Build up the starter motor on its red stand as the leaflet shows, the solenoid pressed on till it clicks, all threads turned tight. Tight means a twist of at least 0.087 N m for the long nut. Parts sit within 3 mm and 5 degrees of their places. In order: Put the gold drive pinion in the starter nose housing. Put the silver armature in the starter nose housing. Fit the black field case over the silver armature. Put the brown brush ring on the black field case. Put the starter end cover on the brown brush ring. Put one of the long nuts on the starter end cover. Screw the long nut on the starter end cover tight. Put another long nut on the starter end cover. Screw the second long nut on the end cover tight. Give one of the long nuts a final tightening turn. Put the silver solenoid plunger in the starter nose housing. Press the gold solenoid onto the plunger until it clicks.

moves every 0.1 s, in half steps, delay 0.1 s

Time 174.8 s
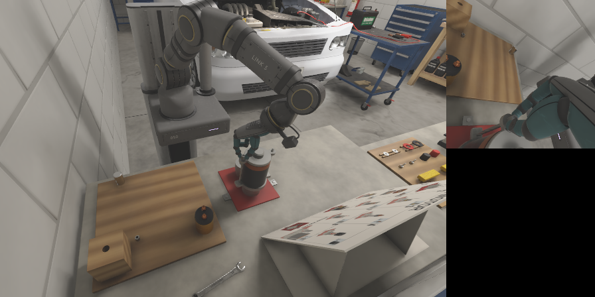C542 R518596350500600500406500535000t513531605i513548606m505538553e488529395

hold
Rt502508498i501492498
R499498499500496500500t500501500i500499500
R497498500500476500500t500499500i500501500
R497500500500448500500t500499500
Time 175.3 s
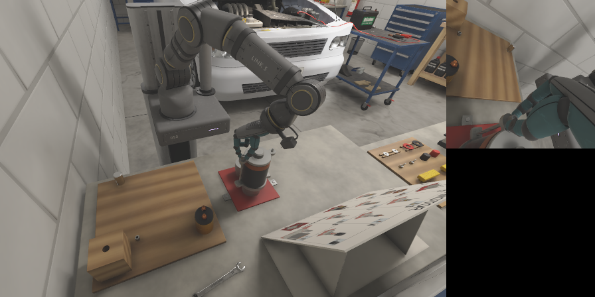C542 R518596350500600500406500534001t513530605i513549606m505538553e488528395

R497500500500414500500t500498499i500502499e477464533
R499500499500390500500t500498500i500503500
R499498499500376500500t500495499i500504499m500499502
R499498499500370500500m500498504
R497498500500368500500t500498500i500501500m500499506
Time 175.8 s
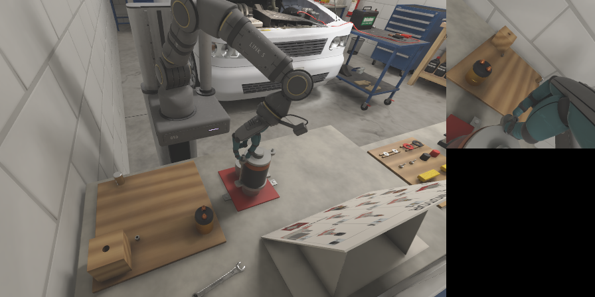C542 R518596350500600500407500463006t513526604i513553605m505537554e481518405

R497498500500368500500m500500505
R497498500500370500500m500500504
R499500499500372500500m500500504
R500500500501380499500m500500502
R500500500501388499500m500500502
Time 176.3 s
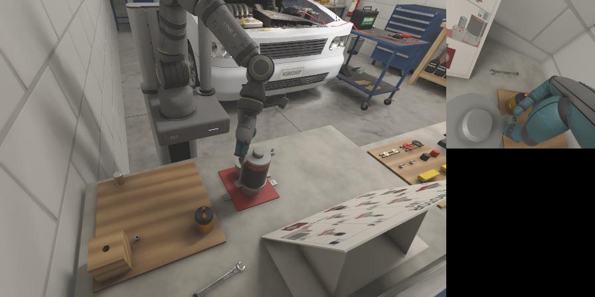C542 R518596350499600500481500402007t513525605i513554606m505536561e468510422

R501498499501402499500
R500498497499418499500
R501498496499432499500
R498498496499438499500
R500500497500440500500
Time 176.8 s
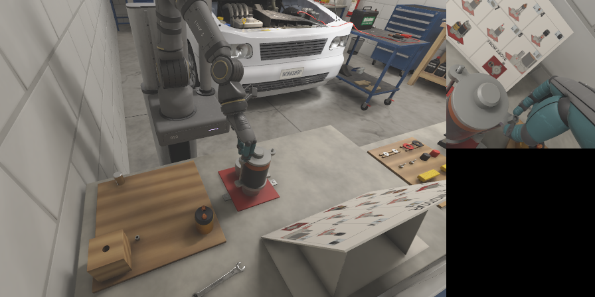C542 R518596351500600501549501413007t513525605i513554606m505536562e465509427

R500500497500436500500
R501500499500432500500
R503498497500426497500
R503498497500418497500
R503498497500400497500
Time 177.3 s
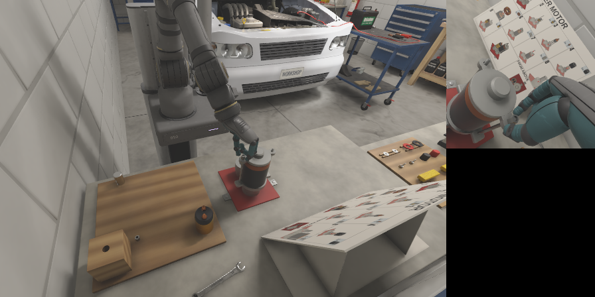C542 R518596350499600501583501444007t513525605i513554606m505536562e465510421

R501498499499382499500
R500498500499372499500
R499500499499368499500
R497500500501368499500
R497500500503368500500
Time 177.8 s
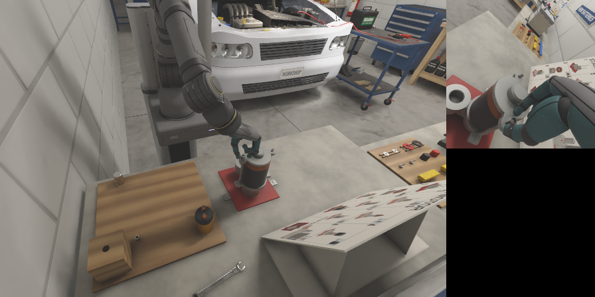C542 R519596350500600499595500531007t513525605i513554606m505536562e467517402

R497500500501368501500
R499500501500368500500
R500500500500370500500
R500500500500378500500
R500500500500396500500
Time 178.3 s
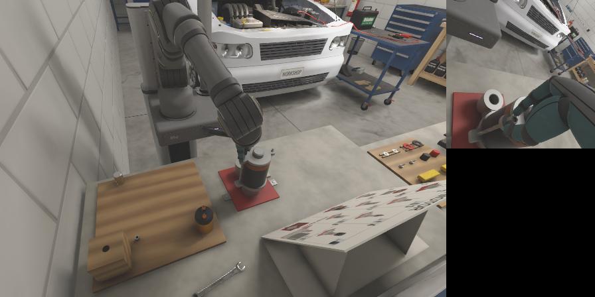C542 R519596350500600500516500599007t513525605i513554606m505536562e476530387

R499498501500424500500
R497498500500456500500
hold
hold
hold
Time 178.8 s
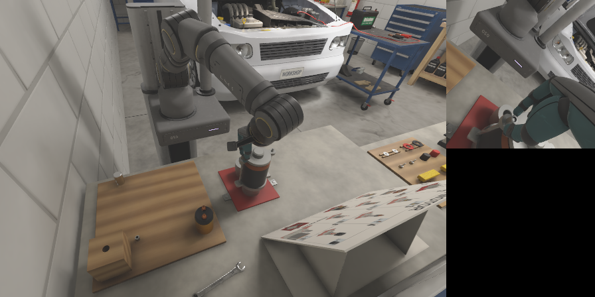C542 R518596350500600500480500598007t513525605i513554606m505536562e480533386

Rt500502500i500498500
R500500500500502500500t500506500i500494500
hold
R500500500500506500500t500506500i501494500
R499498499500526500500t500501499
R499498499500552500500t500506498i501493498m500501499
